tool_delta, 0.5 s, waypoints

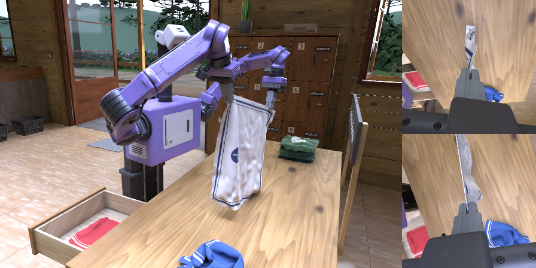R 96 152 920, 27 90 35, 80 -1 -60, 2. L 303 228 1201, -13 97 -19, 67 -5 -74, 2. Base. Camera 1414, 1 29 96, 100 -2 0

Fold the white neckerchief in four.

R500500500500500500498 L507498500499495500503 B500500500
